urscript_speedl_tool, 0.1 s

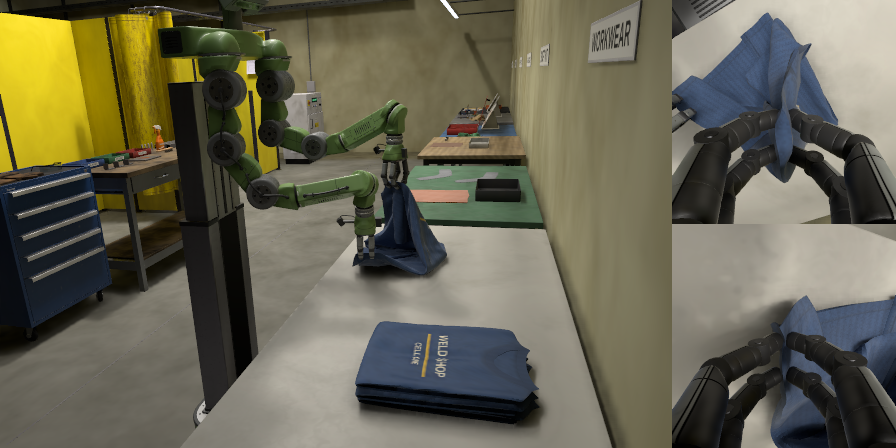R 72 565 1579, 2 98 21, 8 -21 97, 0, tips 18 -7 147, 18 9 148, -18 8 148, -18 -8 148. L 194 381 1774, 0 100 0, 69 0 73, 1, tips 19 8 145, 18 -9 144, -18 -11 145, -18 8 144. Base. Camera 1448, -1 28 96, 100 5 0

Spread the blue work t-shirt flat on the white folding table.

speedl(in_tool([0.000, 0.000, 0.000, 0.00, 0.00, 0.00]), a=5) # right
rq_move(255) # right
set_thumb([0.000, 0.000, 0.000]) # right
set_index([0.000, 0.000, 0.000]) # right
set_middle([0.000, 0.000, 0.000]) # right
set_ring([0.000, 0.000, 0.000]) # right
speedl(in_tool([0.000, 0.000, 0.000, 0.00, 0.00, 0.00]), a=5) # left
rq_move(255) # left
set_thumb([0.000, 0.000, 0.000]) # left
set_index([0.000, 0.000, 0.000]) # left
set_middle([0.000, 0.000, 0.000]) # left
set_ring([0.000, 0.000, 0.000]) # left
set_base([0.000, 0.000, 0.00])
